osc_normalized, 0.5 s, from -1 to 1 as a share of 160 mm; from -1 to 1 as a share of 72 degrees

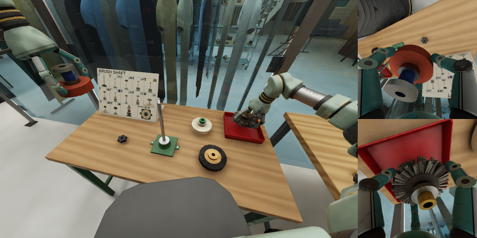R 551 -452 91, 18 9 -98, 88 43 20, 119, tips 0 -58 149, 66 29 148, -67 29 148. L 516 308 369, -4 -23 -97, 16 96 -24, 90, tips 0 40 146, 54 -26 147, -54 -26 147. Base. Head -7 43. Camera 109 -11 553, 72 -9 -69, -12 -99 0

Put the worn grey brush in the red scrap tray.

[0.007, -0.001, -0.281, 0.000, 0.002, 0.000, -0.47, 0.000, -0.021, 0.004, 0.046, 0.021, 0.000, -0.050, 0.014, 0.001, 0.000, 0.000, 0.000, 0.000, 0.000, 0.000, -0.06, 0.000, 0.000, 0.000, 0.000, 0.000, 0.000, 0.000, 0.000, 0.000, 0.000, 0.000, 0.000, 0.000, 0.000]
